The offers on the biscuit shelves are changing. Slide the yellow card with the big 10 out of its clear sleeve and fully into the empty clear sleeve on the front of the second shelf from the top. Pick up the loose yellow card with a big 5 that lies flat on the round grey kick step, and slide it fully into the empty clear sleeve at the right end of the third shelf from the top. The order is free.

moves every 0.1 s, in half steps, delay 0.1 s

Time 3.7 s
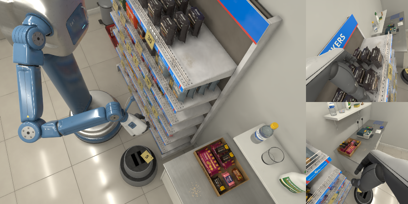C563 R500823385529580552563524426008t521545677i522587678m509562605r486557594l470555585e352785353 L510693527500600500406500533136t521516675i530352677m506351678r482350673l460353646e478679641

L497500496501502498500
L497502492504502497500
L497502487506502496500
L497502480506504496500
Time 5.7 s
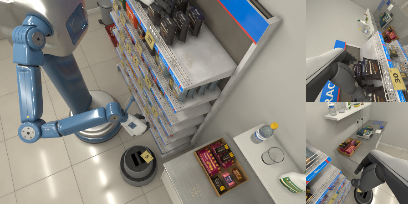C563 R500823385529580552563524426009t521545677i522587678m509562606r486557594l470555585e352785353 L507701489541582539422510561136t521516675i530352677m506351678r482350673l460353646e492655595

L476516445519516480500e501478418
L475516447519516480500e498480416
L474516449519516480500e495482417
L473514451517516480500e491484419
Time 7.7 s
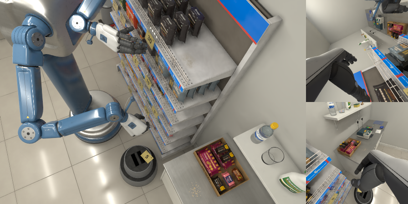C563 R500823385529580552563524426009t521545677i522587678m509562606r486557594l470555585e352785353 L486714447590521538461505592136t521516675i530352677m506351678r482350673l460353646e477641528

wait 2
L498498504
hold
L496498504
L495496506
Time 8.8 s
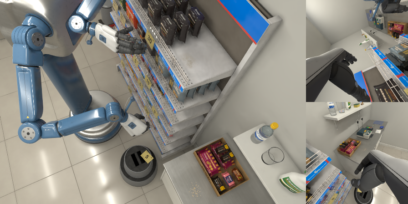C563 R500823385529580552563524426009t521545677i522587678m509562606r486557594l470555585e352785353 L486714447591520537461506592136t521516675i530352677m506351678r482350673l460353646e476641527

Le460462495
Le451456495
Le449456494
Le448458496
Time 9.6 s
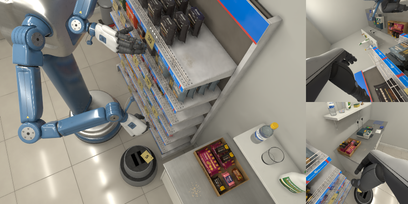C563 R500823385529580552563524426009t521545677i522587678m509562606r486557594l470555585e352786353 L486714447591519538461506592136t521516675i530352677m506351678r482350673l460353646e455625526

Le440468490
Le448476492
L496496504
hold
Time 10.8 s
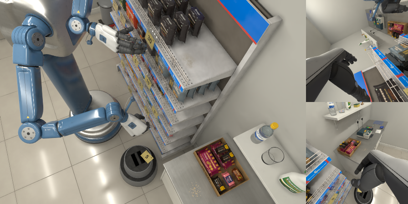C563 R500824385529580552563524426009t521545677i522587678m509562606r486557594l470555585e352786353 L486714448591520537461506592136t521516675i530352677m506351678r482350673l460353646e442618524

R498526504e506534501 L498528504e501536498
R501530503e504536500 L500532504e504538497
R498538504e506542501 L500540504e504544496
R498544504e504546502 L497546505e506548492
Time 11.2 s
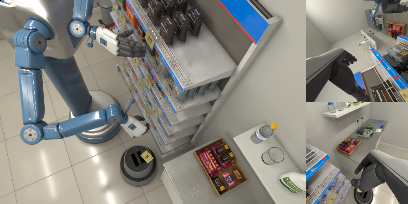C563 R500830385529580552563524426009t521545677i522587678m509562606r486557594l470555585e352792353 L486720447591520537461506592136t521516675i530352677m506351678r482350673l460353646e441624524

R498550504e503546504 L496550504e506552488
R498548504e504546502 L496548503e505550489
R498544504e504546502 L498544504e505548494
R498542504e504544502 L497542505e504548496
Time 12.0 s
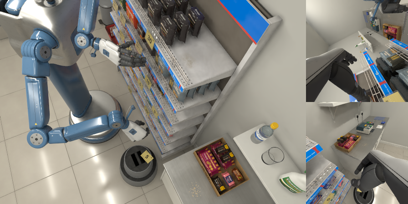C563 R500850385529580552563524426009t521545677i522587678m509562606r486557594l470555585e352811354 L486741448591520537461506592136t521516675i530352677m506351678r482350673l460353646e442643523

R499540502e504544500 L498540504e504546497
R498540504e504544500 L497540505e504546496
R498540504e504544502 L497542505e504546496
R498540504e504544502 L498540504e504546496
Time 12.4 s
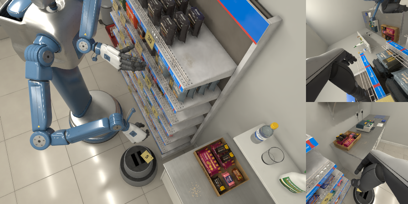C563 R500859385529580552563524426009t521545677i522587678m509562606r486557594l470555585e352820353 L486750448591520537461506592136t521516675i530352677m506351678r482350673l460353646e441652523

R498538504e504544502 L498540504e504546496
R499536502e504542500 L498538504e504544497
R499540502e504544500 L498542504e504546496
R498540504e504544502 L498540504e504546497
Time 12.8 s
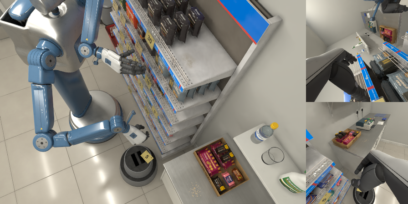C563 R500868385529580552563524426009t521545677i522587678m509562606r486557594l470555585e352829353 L486759448591520537461506592136t521516675i530352677m506351678r482350673l460353646e441661523

R498540504e504544502 L498540504e504546497
R498540504e504544502 L497540505e504546496
R498540504e504544502 L497540505e504546496
R498538504e504542500 L498538504e504544497
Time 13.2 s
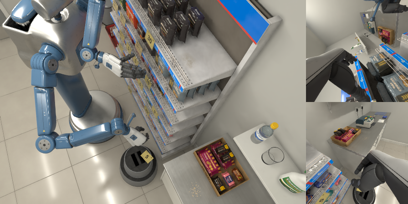C563 R500876385529580552563524426009t521545677i522587678m509562606r486557594l470555585e352838353 L486767447591520537461506592136t521516675i530352677m506351678r482350673l460353646e442670523

R499538502e504542500 L498540504e504546496
R499538502e504544500 L496540503e504546497
R499542502e504546502 L496544503e503548495
R498544504e504546502 L498544504e504548496
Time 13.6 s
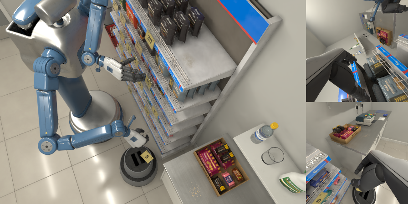C563 R500885385529580552563524426009t521545677i522587678m509562606r486557594l470555585e352847353 L486776448591520537461506592136t521516675i530352677m506351678r482350673l460353646e442679523

R498542504e504546502 L498542504e504546496
R498538504e504544502 L498538504e504546497
R499538502e504544502 L498540504e504546497
R499540502e504544502 L498542504e504546497
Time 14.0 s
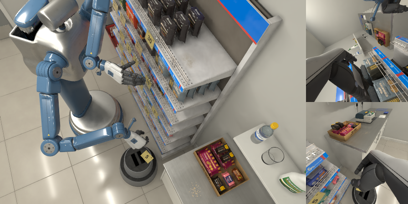C563 R500895385529580552563525426009t521545677i522587678m509562606r486557594l470555585e352857354 L486785447591520537461506592136t521516675i530352677m506351678r482350673l460353646e441689523

R499540502e504544502 L498542504e504546497
R498540504e504544502 L498540504e504546497
R498540504e504544500 L498538504e504546497
R498540504e504544502 L498540504e504546497
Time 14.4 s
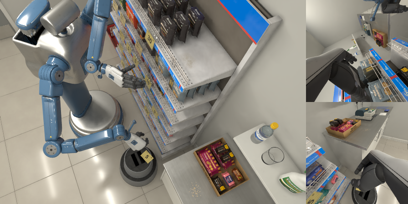C563 R500905385529580552563524426009t521545677i522587678m509562606r486557594l470555585e352866354 L486795448591520537461506592136t521516675i530352677m506351678r482350673l460353646e441698523

R497538501e504544500 L498540504e504546497
R497534501e504542500 L498536504e502544501
R499526502e505538498 L498528504e500538504
R501518503e507528499 L498518504e501528503
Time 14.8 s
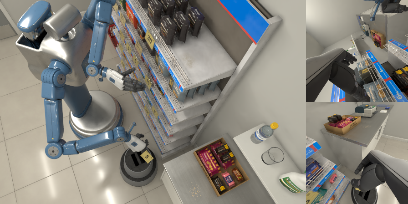C563 R500913385529580552563525426009t521545677i522587678m509562606r486557594l470555585e352875353 L486803448591520537461506592136t521516675i530352677m506351678r482350673l460353646e441707523

R498512504e504518500 L497512505e505520498
L497506505e504510496
L498504504
hold
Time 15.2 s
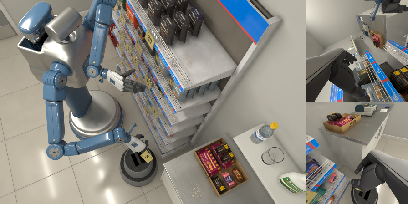C563 R500917385529580552563524426009t521545677i522587678m509562606r486557594l470555585e352879353 L486807448591520537461506592136t521516675i530352677m506351678r482350673l460353646e441711524

R499500502
hold
hold
L498500504
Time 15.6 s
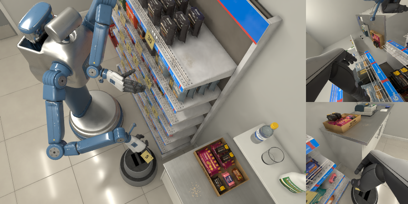C563 R500917385529580552563524426009t521545677i522587678m509562606r486557594l470555585e352879353 L486807448591520537461506592136t521516675i530352677m506351678r482350673l460353646e441711524

R498504504e504508502 L498504504e504510497
R499512502e504516502 L498512504e504518497
R499520502e504524502 L498520504e504524497
R499524502e504528502 L498524504e504530497
R498530504e504534502 L498530504e504536497
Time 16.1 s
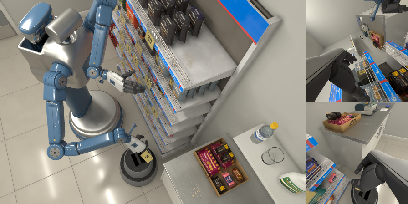C563 R500920385529580552563524426009t521545677i522587678m509562606r486557594l470555585e352882353 L486810448591520537461506592136t521516675i530352677m506351678r482350673l460353646e441714524

R498536504e504540502 L498538504e504542497
R499542502e504544502 L498544504e504548493
R499548502e503548504 L498548504e505550491
R499550502e503548504 L499550502e505550489
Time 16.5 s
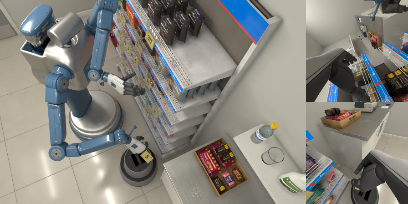C563 R500928385529580552563524426009t521545677i522587678m509562606r486557594l470555585e352890353 L486818448591520537461506592136t521516675i530352677m506351678r482350673l460353646e441722524

R499546502e501546503 L498548504e505550491
R499542502e502544501 L498544504e505548494
R499540502e504544502 L498540504e504546497
R499540502e504544502 L498540504e504546497
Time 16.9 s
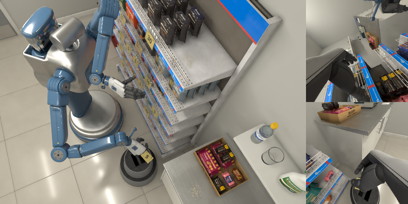C563 R500939385529580552563525426009t521545677i522587678m509562606r486557594l470555585e352899353 L486829448591520537461506592136t521516675i530352677m506351678r482350673l460353646e442732523

R499540502e504544502 L498540504e504546497
R499540502e502544501 L498542504e504546497
R499538502e504544500 L499540502e503546499
R498540504e504544500 L499540502e503546499
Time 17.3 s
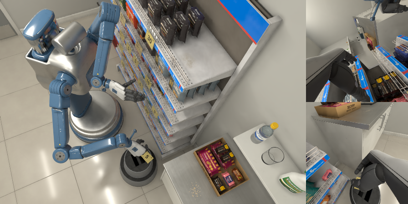C563 R500948385529580552563524426009t521545677i522587678m509562606r486557594l470555585e352909354 L486838448591520537461506592136t521516675i530352677m506351678r482350673l460353646e442741523

R498542504e504546502 L498542504e504546497
R499540502e504546502 L498540504e504546497
R499540502e504546502 L498542504e504546496
R499540502e502544501 L498540504e504546497
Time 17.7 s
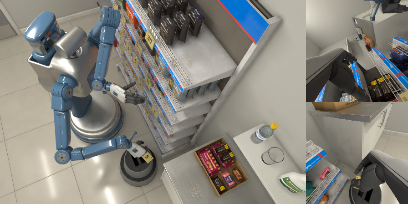C563 R500956385529580552563525426009t521545677i522587678m509562606r486557594l470555585e352918353 L486846448591520537461506592136t521516675i530352677m506351678r482350673l460353646e442750523

R499544502e502544501 L498544504e503546495
R499540502e502544501 L499542502e503546495
R499538502e502544501 L497540501e504546497
R499540502e502544501 L498542504e504546497
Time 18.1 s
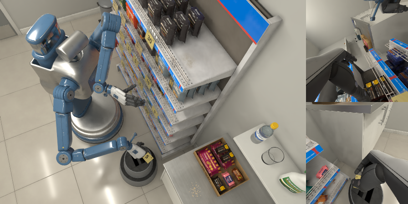C563 R500966385529580552563524426009t521545677i522587678m509562606r486557594l470555585e352927353 L486857448591520537461506592136t521516675i530352677m506351678r482350673l460353646e442760523

R499540502e502544501 L498542504e504546497
R499538502e502544501 L498540504e503544499
R499540502e502546501 L499540502e504546497
R499540502e502544501 L498540504e503546499
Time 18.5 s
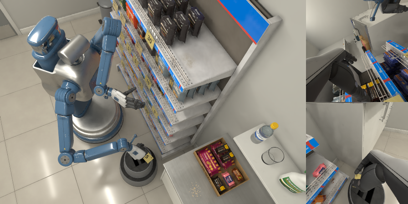C563 R500975385529580552563524426009t521545677i522587678m509562606r486557594l470555585e352936353 L486866448591520537461506592136t521516675i530352677m506351678r482350673l460353646e442769523

R499542502e502546501 L498542504e504546497
R499542502e502546501 L498542504e504546497
R499542502e502546501 L499542502e504546496
R499542502e502544501 L499542502e503546495
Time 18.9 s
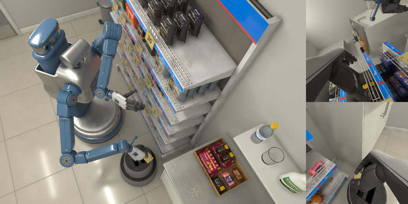C563 R500985385529580552563524426009t521545677i522587678m509562606r486557594l470555585e352946353 L486875448591520537461506592136t521516675i530352677m506351678r482350673l460353646e442778523

R499540502e502544501 L499542502e502546496
R497540501e502546501 L498540504e503546499
R499540502e502546501 L498540504e503546499
R499540502e504546502 L498542504e504546497
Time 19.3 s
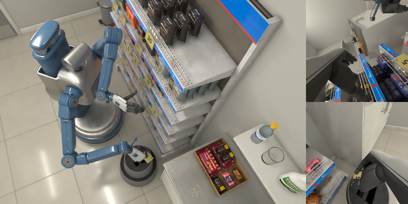C563 R500994385529580552563524426009t521545677i522587678m509562606r486557594l470555585e352955353 L486885448591520537461506592136t521516675i530352677m506351678r482350673l460353646e442787523

R499540502e504544502 L499542502e504546497
R499540502e502544501 L499542502e504546497
R499540502e502544501 L499540502e504546497
R499540502e504544502 L498540504e504546497
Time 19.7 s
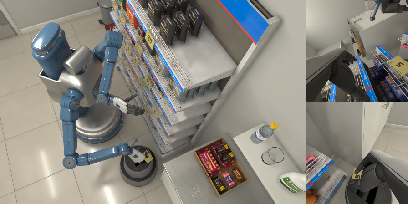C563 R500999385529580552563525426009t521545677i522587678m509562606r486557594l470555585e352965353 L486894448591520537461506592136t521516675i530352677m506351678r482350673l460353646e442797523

R499540502e504544502 L498540504e503544499
R499536502e504544500 L499538502e500544500
R499530502e505542498 L499530502e500542504
R500522500e504534500 L499524502e500534504
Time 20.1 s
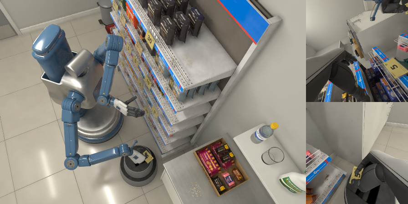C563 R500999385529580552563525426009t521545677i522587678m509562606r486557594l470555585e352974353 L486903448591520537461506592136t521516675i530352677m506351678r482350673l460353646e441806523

R499516502e504524502 L498518504e503524499
R499510502e502514501 L498512504e504514496
hold
hold
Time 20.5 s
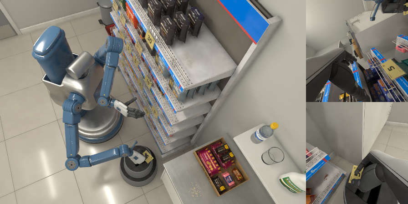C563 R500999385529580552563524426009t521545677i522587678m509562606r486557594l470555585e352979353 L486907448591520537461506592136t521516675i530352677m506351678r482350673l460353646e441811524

hold
R500514500
R502528501
R502542501498498499500
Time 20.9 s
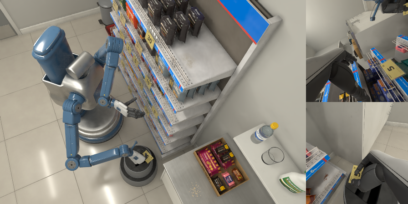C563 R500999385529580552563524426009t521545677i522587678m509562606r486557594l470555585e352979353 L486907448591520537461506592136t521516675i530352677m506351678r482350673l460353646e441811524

R503548499498498499500
R503542499500498500500
R501530498
R500514500498500499500
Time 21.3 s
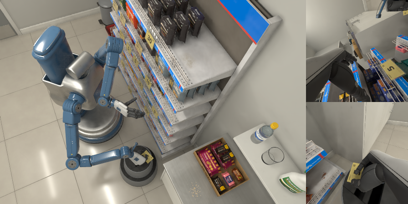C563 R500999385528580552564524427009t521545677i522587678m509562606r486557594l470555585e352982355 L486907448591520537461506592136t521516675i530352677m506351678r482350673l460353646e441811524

hold
hold
hold
hold
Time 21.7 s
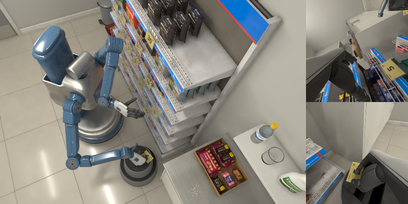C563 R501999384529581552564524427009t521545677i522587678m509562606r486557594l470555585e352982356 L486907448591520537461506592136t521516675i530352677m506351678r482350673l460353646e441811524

R499502502
R499504502
R499506502
R500506500
R500506500
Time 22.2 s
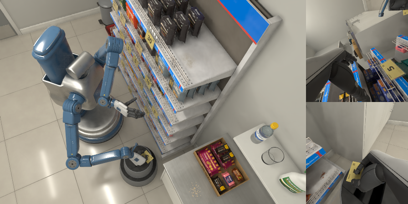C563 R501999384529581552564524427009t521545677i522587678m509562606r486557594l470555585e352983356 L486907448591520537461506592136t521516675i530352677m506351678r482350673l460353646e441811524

R499504502
R499504502
R499504502
R499506502
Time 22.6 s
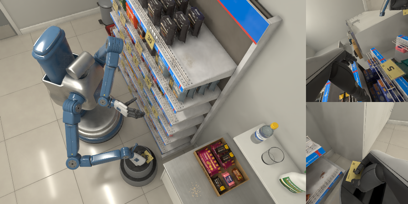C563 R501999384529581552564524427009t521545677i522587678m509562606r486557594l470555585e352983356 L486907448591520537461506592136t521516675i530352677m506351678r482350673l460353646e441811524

R499498502
Ri499503500
hold
hold
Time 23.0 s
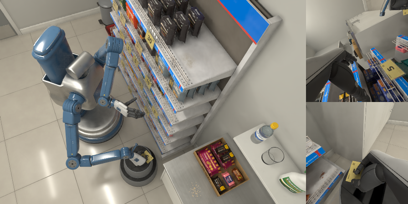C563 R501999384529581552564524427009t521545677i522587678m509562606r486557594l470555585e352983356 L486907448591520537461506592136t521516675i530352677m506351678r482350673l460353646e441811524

Ri499503501
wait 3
R501500498
R510502489
R520500479
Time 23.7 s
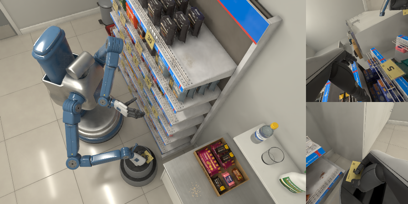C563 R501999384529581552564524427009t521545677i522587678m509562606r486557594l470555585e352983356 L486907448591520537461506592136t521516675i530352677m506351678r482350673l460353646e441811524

R524500465i499504501
R522500453
R509500442i499505501
R498498441
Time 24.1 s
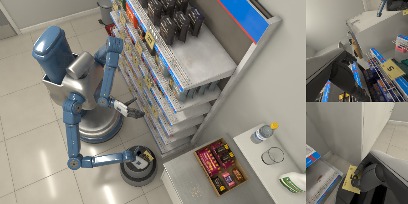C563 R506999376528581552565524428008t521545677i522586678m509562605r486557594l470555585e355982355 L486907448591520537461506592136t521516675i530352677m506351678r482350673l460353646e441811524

R495498453i498506502
R497498467i498506502
R496500482
hold
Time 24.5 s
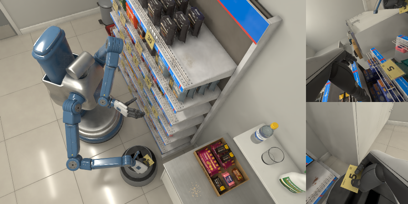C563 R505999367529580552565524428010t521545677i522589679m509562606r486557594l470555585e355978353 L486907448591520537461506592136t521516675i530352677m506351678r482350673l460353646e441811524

Ri499503500
R499502502
R496502498
R490500488i499503500
R480500477i499502500e487494495
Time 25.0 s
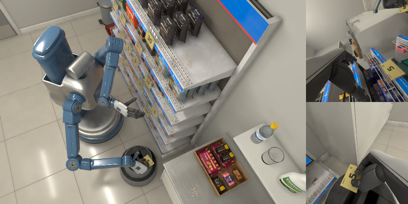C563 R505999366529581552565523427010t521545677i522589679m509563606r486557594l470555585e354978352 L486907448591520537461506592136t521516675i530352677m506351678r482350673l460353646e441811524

R469500464e475488492
R460498460m500499500
R452498462
R448498469
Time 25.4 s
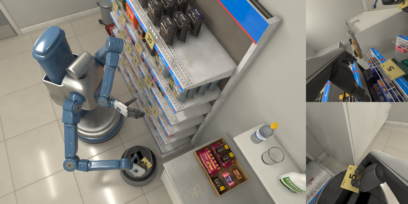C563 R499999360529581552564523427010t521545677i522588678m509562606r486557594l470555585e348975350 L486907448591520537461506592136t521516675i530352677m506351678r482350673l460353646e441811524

R445498472
R444498474
R442498477
R444498483
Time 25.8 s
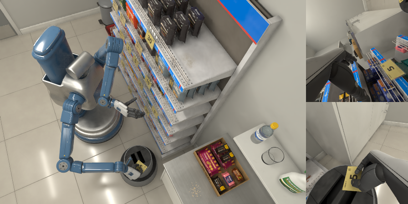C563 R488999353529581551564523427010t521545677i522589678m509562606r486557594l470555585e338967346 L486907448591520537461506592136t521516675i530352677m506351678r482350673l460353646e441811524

R454500490
R467500494501498503500i499501500
R481500497
R491500500t500500499i500500499
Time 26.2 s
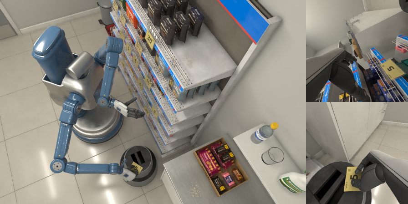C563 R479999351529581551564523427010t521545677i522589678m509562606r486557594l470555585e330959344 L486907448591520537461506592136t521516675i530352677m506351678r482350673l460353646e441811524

Rm499500499
Ri500499500
R499496502500500500500t500503499i500498499m500500499
R499488502t501513497i501489497m501500497r500500497l500500497
